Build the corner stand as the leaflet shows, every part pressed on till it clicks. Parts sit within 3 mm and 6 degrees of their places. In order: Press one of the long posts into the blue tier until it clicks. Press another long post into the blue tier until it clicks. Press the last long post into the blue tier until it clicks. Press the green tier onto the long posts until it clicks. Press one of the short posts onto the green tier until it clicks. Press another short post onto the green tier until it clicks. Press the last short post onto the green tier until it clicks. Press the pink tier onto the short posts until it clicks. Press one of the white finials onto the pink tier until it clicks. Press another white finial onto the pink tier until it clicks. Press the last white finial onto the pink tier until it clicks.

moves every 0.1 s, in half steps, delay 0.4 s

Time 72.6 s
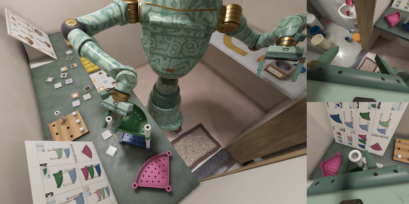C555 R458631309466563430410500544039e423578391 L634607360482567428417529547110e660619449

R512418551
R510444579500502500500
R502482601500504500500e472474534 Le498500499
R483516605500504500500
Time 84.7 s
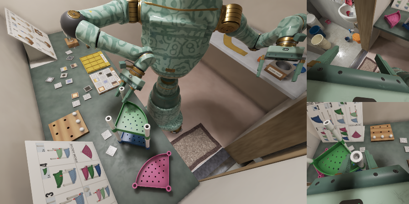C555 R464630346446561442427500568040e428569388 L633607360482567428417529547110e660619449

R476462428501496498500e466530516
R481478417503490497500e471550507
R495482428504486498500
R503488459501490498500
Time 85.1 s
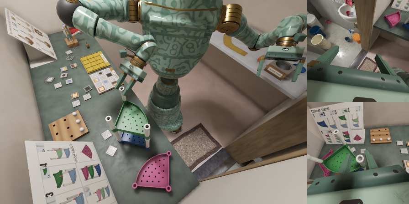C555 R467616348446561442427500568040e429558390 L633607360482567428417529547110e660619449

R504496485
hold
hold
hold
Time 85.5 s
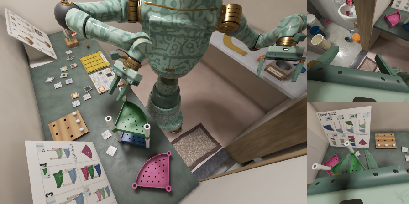C555 R464609333451564441423500564040e424564392 L633606359482567428417529547110e659619449

hold
B501500497
B503501488
B506501475
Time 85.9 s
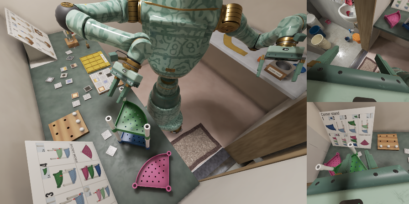C555 R464609331452564440422500562040e424565392 L633607360482567428417529547110e659619449

B509502461
B511502449
B513503439
B516503431
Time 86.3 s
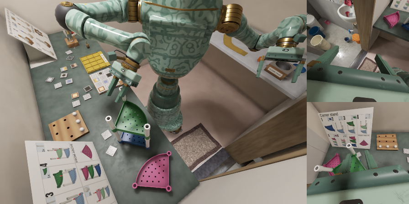C555 R462609332451564441423501564040e424565393 L632607357481567428418529549110e659619447

B517504425
B518503421
B518503421
B518503423
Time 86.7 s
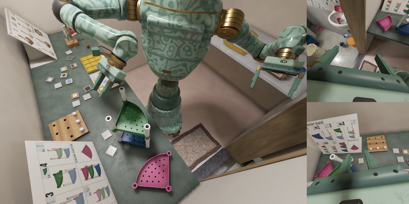C555 R444609340443564449434501575040e416565404 L616607338470567432426529561110e657619425

B517503426
B515503432
B513503442
B511503453
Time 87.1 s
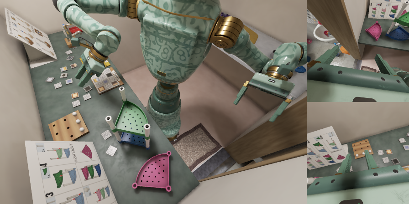C555 R421609356433564463452501588040e408565424 L588607315455567441442529576110e648619392

B508502465
B505501478
B502500491
hold
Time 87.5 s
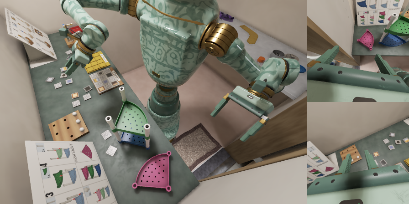C555 R405609372427564476469501595040e405565443 L561607302445567450457529586110e634619364

hold
hold
hold
hold
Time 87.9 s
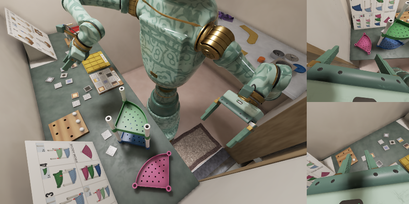C555 R401609378426564480475501597040e405565450 L553607299442567453462529588110e627619355

hold
L498502499
L482514485503502503500
L462530471506502505500
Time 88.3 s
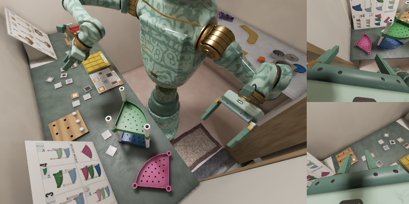C555 R401609378426564480475501597040e405565450 L553607299442567453462529588110e628619355

L446554465510502506500
L436576470512504507460
L433590483512504510460
L434594495512504510460
L436598504511504509460e468546510
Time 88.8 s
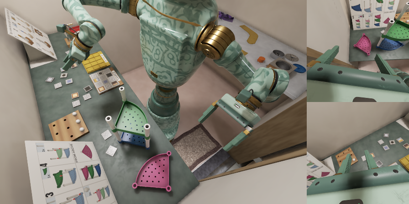C555 R401609378426564480475501597040e405565450 L550610296441567455462527589110e626619353

L438600508509502508466e466550516
L442602514509502508500e462552520
L443602515509504508500e461550522
L445602516509504508500e458548525
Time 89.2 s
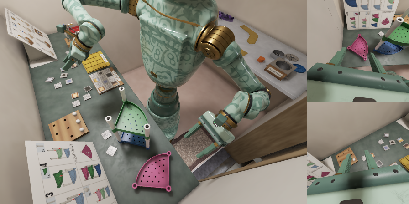C555 R401609378426564480475500597040e405565450 L536627292436567463463516592070e622624350

L445600516509504508500e454546524
L450588516509502505500
L457572514507502504500
L475542508
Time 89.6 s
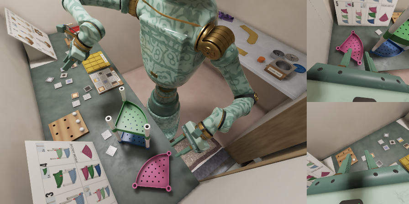C555 R401609378426564480475500597040e405565450 L523648294432566469465508593036e614635354

L492516504502500501500
hold
hold
hold
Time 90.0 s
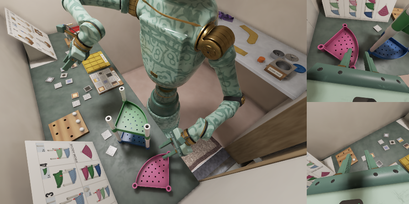C555 R401609378426564480475501597040e405565450 L513666297428565475467500594036e606643358

hold
L494516501
L488532498
L484542497499500502500
L484542497
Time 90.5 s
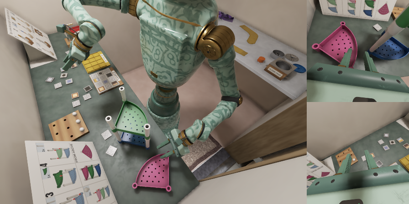C555 R401609378426564480475501597040e405565450 L512668298428565475467500594036e605644358

L485540496
L487536497
L491526498
L496516499
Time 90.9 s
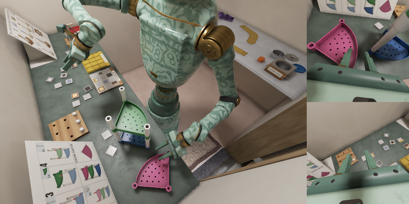C555 R401609378426564480475501597040e405565450 L509674297428564475467500594036e602645359

hold
hold
L500498500
L500500500502500501464
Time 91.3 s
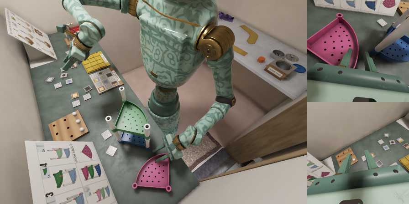C555 R401609378426564480475501597040e405565450 L507682297427564475467500594036e599647360

hold
L500500500500500500500
hold
hold
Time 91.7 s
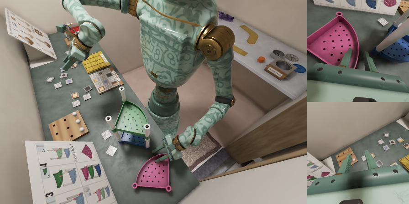C555 R401609378426564480475501597040e405565450 L506682296427564475467500594036e599648360

hold
L502474501
L502448501e506492490
L500420500e511486478
L500402500e514480467
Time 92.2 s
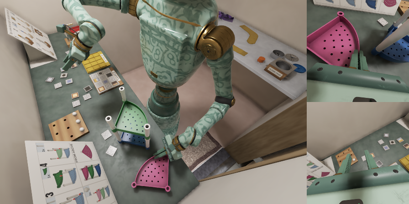C555 R401609378426564480475501597040e405565450 L506683296427564475467499594003e598648360

L500388500e515474458
L499386502e513470451
L499386502e508468444
L500386500e505464441
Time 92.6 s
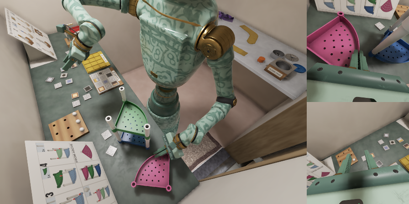C555 R401609378426564480475501597040e405565450 L507673296427564475467499594003e600646358

L500384500e500458438
L502386501500502500500e497452435
L502388504500506500500
L501388506499512502500
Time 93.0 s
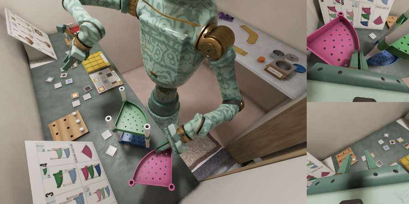C555 R401609378426564480475500597040e405565450 L507651296428564475467499594003e603640348

L502400510499524502500
L502416517500534500500
L499436523500538500500
L498450524500538500500e490468471
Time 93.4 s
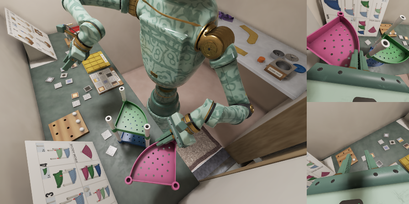C555 R401609378426564480475501597040e405565450 L507627297427565477469499595003e602630334

L497462529500538503500
L496470530500538503500
L493478530500538500500
L493484530500538500500
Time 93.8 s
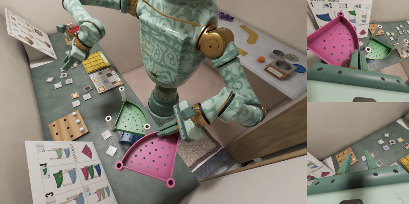C555 R401609378426564480475500597040e405565450 L507609300424565492489499599003e602618324

L492490532500538500500
L492496532500538500500
L489498532500538500500
L489498532500538500500
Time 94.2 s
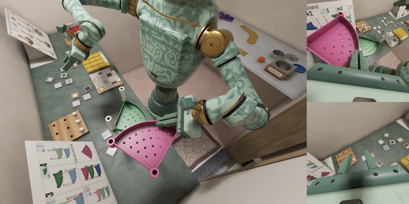C555 R401609378426564480475500597040e405565450 L506603306425564514517499599003e599613319

L487498531502538501500
L488498529502538501500
L488500527500538500500
L488498527499538502500
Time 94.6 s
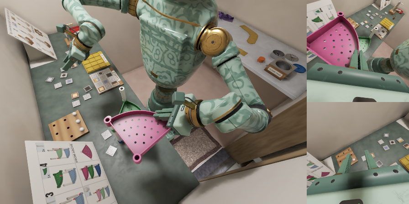C555 R401609378426564480475500597040e405565450 L504602312432565534544499590003e596609316

L487498525499536502500
L488498524500536500500
L489500519502538501500
L489502517502538501500
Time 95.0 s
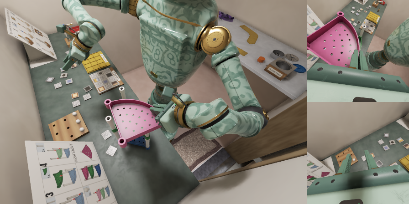C555 R401609378426564480475500597040e405565450 L501602318444564552567498574003e588607312

L490504515500538500500
L491506511500536500500
L494508508500532500500
L495514506499524502500
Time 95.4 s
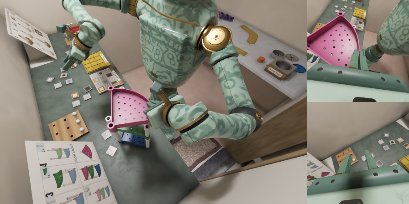C555 R401609378426564480475500597040e405565450 L499602323460564565585499553003e580604309

L497524503499516502500
L499532502
L502522501
L502508501500500500500
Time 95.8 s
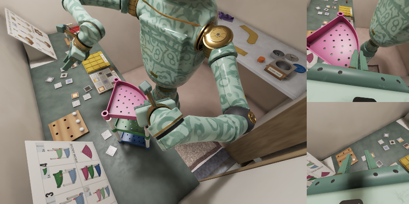C555 R401609378426564480475500597040e405565450 L497603326479564574596498529003e571600306

hold
hold
hold
hold
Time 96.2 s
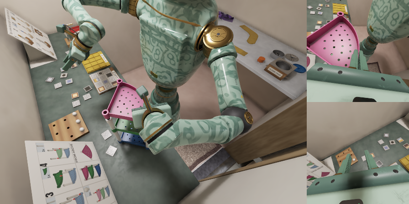C555 R401609378426564480475500597040e405565450 L496609326484564575597499522003e570600306

L499500502500502503500
L497502503
L497506503
L499508502
L500510500
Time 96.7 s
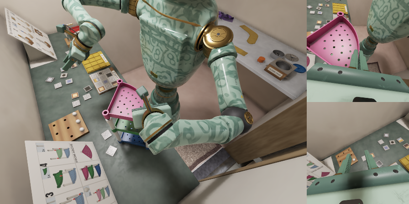C555 R401609378426564480475501597040e405565450 L496609326484564575598498522003e570600306

L500512500
L502516501e499514504
L502516501
L502510501
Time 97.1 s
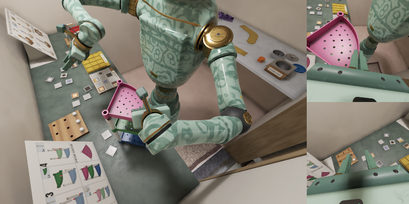C555 R401609378426564480475501597040e405565450 L496611326484564575598499521003e569601306

hold
L500500500
hold
L500500500500500500517
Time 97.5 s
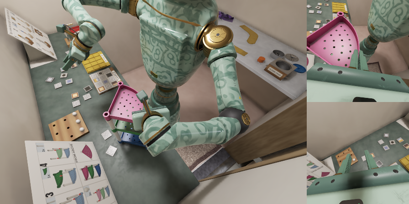C555 R401609378426564480475501597040e405565450 L496614326484564575598499521003e569603307

hold
hold
hold
L500494503
L496472502
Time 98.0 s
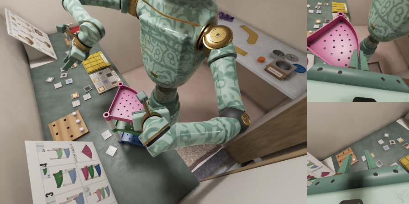C555 R401609378426564480475501597040e405565450 L496614326484564575598499521019e569603307

L487452503497500500500
L458462504491500498500
L425486505487500497500
L408506507483500496500
L411518507483500496500
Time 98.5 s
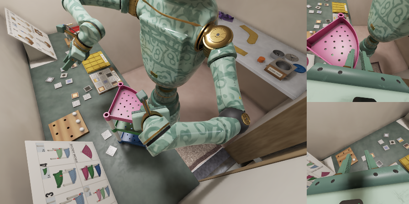C555 R401609378426564480475500597040e405565450 L495612326484564575598499521020e569602307

L441534505488500498500
L475546502494500501500
L496544499
L501534498
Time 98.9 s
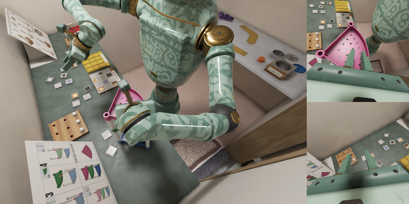C555 R401609378426564480475500597040e405565450 L482608327486570570598499521020e555597306

L500528500
L500536500
L500538500
L500532500
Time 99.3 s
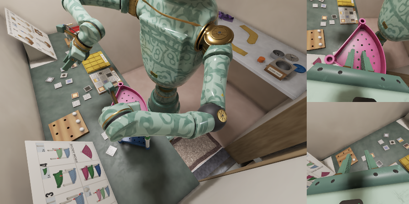C555 R401609378426564480475500597040e405565450 L475615328487574566598499520020e549598308

L500514500e497512503
L500496500
L500492500
hold
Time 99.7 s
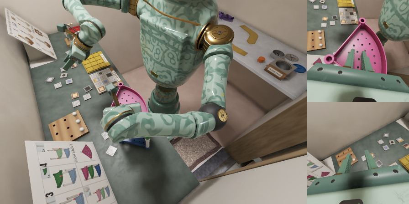C555 R401609378426564480475501597040e405565450 L475616328486573567598501520020e550599308

hold
hold
L500498500
hold
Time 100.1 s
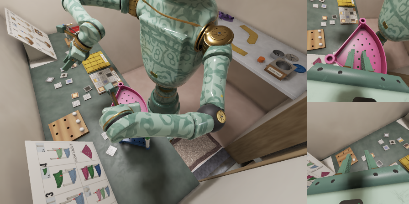C555 R401609377426564480475500597040e405565450 L474615328487574566598499521020e549599308

hold
L502498501
hold
hold
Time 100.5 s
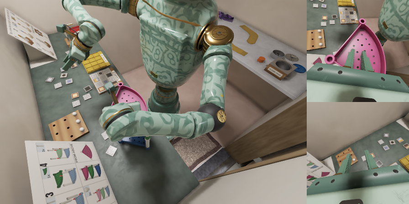C555 R401609378426564480475501597040e405565450 L475615328487574566598499521020e549599308

hold
R504522485500496500504 L500472500
R510548469500490500500 L504448501500496500500
R514574455500484500500 L526442503499486502500
R518586444499480502500 L550454508499472502500
R522592440499480502500 L572476511500462503500
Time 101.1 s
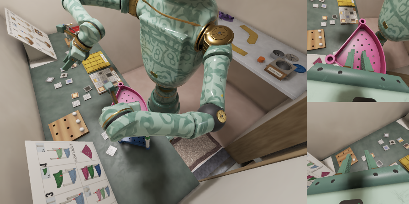C555 R401609377426564480474501597040e405565450 L475614328487574566598499521020e549599308

R523594438499480502500 L582498511500456503500e604558509
R520596439499478502500 L584514508500454503500e613560521
R518596437499478502500 L583522507500454503500
R520594439499478502500 L582532501502454504500
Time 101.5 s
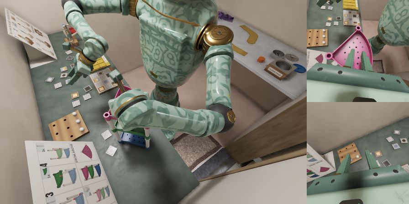C555 R403625367428564472464500593044e405575444 L481604329477575563594501534020e554597306

R522594440497478500500 L583544494503454503520
R519590443498478499500 L577556486502458501500e622534566
R518586444500480500500 L569562482499462502500e598548576
R515578450499482502500 L565570479499464502500e581558591
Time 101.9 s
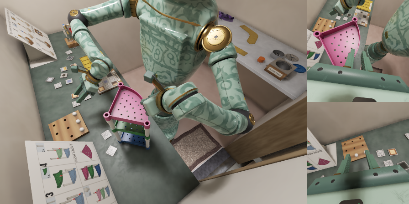C555 R407645354432563462451499587044e409588436 L498607330455573551578503563020e577608310

R516568456497484500500 L564578473502464501500e569560602
R512546471498488499500 L564586467502464501500e559556607
L561590465500466500500e548550605
R500502497 L558590465499466502500e533542603
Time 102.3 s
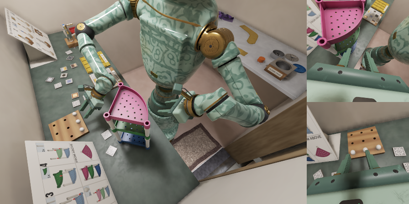C555 R410663342437562453440499580044e415599428 L514618326440571536555504583040e602616323

L556592464499468502500e523538600
L558594462500468500500e513534594
L558594462500468500500
L551586467500470500500
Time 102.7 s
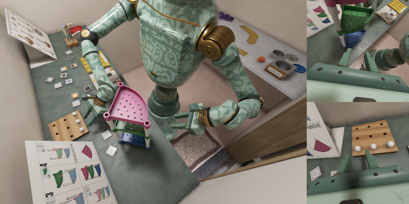C555 R412671337441562449435500576044e419604424 L527635320432570520532504595040e615628344

L543574473500474500500
L530548483500484500500
L514522493
hold
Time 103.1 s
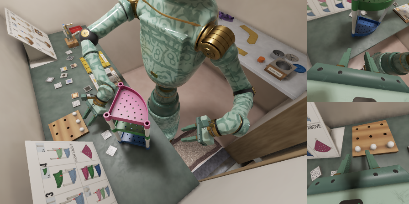C555 R412671337441562449435500576044e419604424 L538654312428569504510504599040e618635364

hold
hold
hold
R487514487
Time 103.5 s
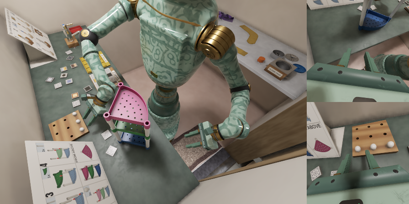C555 R412671337441562449435500576044e419604424 L543662309428569497500504600040e618638372

R472530474
R466538469
R468536470
R474526475499498502500
R483518486
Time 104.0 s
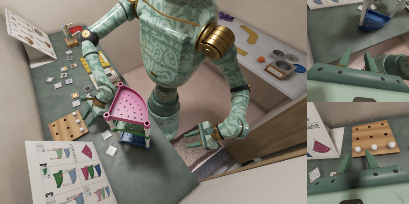C555 R410673335441562449435500576044e420604423 L543662309428569497500504600040e618638372

R492508494
hold
R500500500
R500500500500500500460
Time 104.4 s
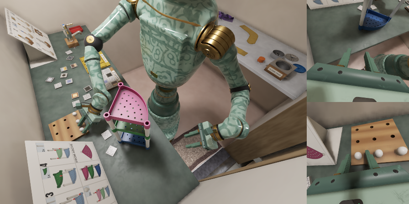C555 R404680329441562448434500575044e425608419 L543662309428569497500504600040e618638372

R500500500500500500460
R502500501500500500461
hold
hold
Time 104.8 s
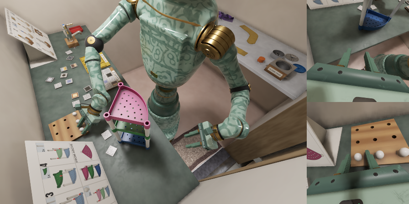C555 R403680329441562448434500575044e426609418 L543662309428569497500504600040e618638372

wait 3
R500484500
R500464500
R501440498
R507424498500498500500e474450507
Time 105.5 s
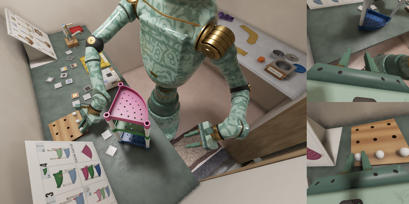C555 R403680329441561448434500575021e426609418 L543662309428569497500504600040e618638372

R518408494500494500500e471438510
R529398493500490500500e472434508
R536392491500488500500
R537390490500486500500
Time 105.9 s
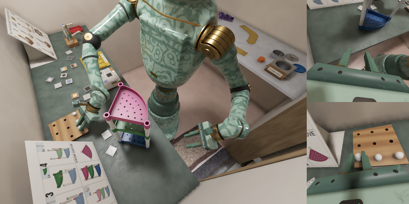C555 R403672329441562448434500575021e423605420 L543662309428569497500504600040e618638372

R540390486500486500500
R544392487500484500500
R551394485500482500500
R554398485500482500500
